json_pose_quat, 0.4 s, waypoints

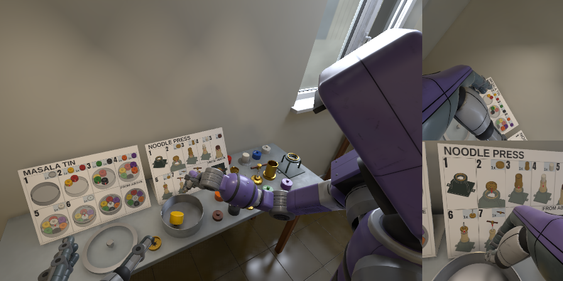R 585 -174 973, 40 25 -88, 52 -85 0, 0, tips 15 40 124, 17 52 125, 6 43 71, -10 40 63. L 428 245 1333, 47 -86 -18, -87 -49 10, 96, tips 15 12 123, 21 -106 124, 4 -106 125, -13 -107 122. Base. Camera 235 318 1631, 37 -75 -55, -88 -47 6
{"right": {"position": [0.585, -0.174, 0.973], "rotation": [0.066, -0.934, -0.263, -0.234], "gripper": 0.000, "thumb": [0.015, 0.040, 0.124], "index": [0.017, 0.052, 0.125], "middle": [0.006, 0.043, 0.071], "ring": [-0.010, 0.040, 0.063]}, "left": {"position": [0.428, 0.245, 1.333], "rotation": [0.354, 0.680, -0.360, 0.532], "gripper": 0.096, "thumb": [0.015, 0.012, 0.123], "index": [0.021, -0.106, 0.124], "middle": [0.004, -0.106, 0.125], "ring": [-0.013, -0.107, 0.122]}, "base": [0.000, 0.000, 0.000]}

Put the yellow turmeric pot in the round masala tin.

{"right": {"position": [0.577, -0.163, 0.974], "rotation": [0.026, -0.919, -0.325, -0.224], "gripper": 0.020, "thumb": [0.015, 0.012, 0.125], "index": [0.016, 0.075, 0.128], "middle": [0.006, 0.043, 0.073], "ring": [-0.010, 0.040, 0.065]}, "left": {"position": [0.428, 0.245, 1.334], "rotation": [0.354, 0.681, -0.358, 0.532]}}
